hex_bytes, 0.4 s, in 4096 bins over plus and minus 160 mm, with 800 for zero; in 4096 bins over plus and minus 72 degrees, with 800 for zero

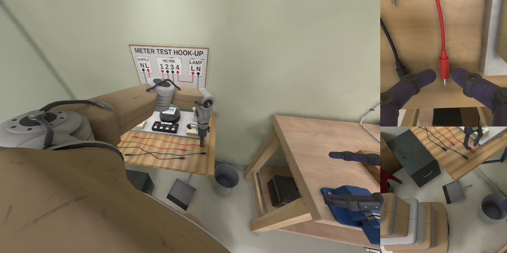R 293 249 110, -58 68 44, 71 16 69, 126, tips 0 -74 146, 0 74 147. L 71 610 463, 4 100 -1, 17 0 99, 16, tips 0 17 146, 0 -16 147. Base. Camera 648, 0 71 70, 100 0 0

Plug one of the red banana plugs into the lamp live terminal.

8008008008008008000008008008008008008008018098BD80E802800DEB800800800800800800800800800
